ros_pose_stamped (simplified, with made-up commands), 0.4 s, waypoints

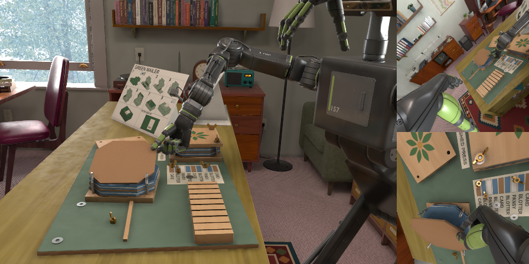R 651 -211 118, 91 26 -33, -26 -26 -93, 0, tips 16 39 123, 17 53 126, 7 45 63, -10 43 56, -22 41 51. L 461 203 459, 0 0 -100, -83 56 0, 96, tips 15 12 123, 21 -106 124, 4 -106 125, -13 -107 122, -28 -104 102. Base. Camera 998 764 508, -43 -85 -31, -90 44 2
right_pose: {position: {x: 0.6511, y: -0.2107, z: 0.1182}, orientation: {x: -0.693, y: 0.430, z: -0.390, w: 0.428}}
right_gripper: {position: 0.0000}
right_thumb: {thumb_x: 0.0159, thumb_y: 0.0390, thumb_z: 0.1235}
right_index: {index_x: 0.0171, index_y: 0.0526, index_z: 0.1257}
right_middle: {middle_x: 0.0066, middle_y: 0.0445, middle_z: 0.0627}
right_ring: {ring_x: -0.0099, ring_y: 0.0430, ring_z: 0.0557}
right_little: {little_x: -0.0217, little_y: 0.0413, little_z: 0.0510}
left_pose: {position: {x: 0.4615, y: 0.2025, z: 0.4594}, orientation: {x: 0.467, y: -0.884, z: -0.002, w: 0.000}}
left_gripper: {position: 0.0960}
left_thumb: {thumb_x: 0.0150, thumb_y: 0.0120, thumb_z: 0.1231}
left_index: {index_x: 0.0211, index_y: -0.1056, index_z: 0.1242}
left_middle: {middle_x: 0.0040, middle_y: -0.1062, middle_z: 0.1253}
left_ring: {ring_x: -0.0125, ring_y: -0.1069, ring_z: 0.1215}
left_little: {little_x: -0.0281, little_y: -0.1044, little_z: 0.1022}
base: {forward: 0.0000, left: 0.0000, turn_left: 0.000}

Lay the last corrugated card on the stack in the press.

right_pose: {position: {x: 0.6510, y: -0.2134, z: 0.0917}, orientation: {x: -0.674, y: 0.491, z: -0.321, w: 0.448}}
right_thumb: {thumb_x: 0.0199, thumb_y: 0.0563, thumb_z: 0.1163}
right_index: {index_x: 0.0191, index_y: 0.0359, index_z: 0.1178}
right_middle: {middle_x: 0.0066, middle_y: 0.0445, middle_z: 0.0626}
right_ring: {ring_x: -0.0100, ring_y: 0.0433, ring_z: 0.0553}
right_little: {little_x: -0.0210, little_y: 0.0405, little_z: 0.0518}
left_pose: {position: {x: 0.4611, y: 0.2021, z: 0.4596}, orientation: {x: 0.467, y: -0.884, z: -0.002, w: 0.000}}
base: {forward: -0.0006, left: -0.0007, turn_left: 0.000}
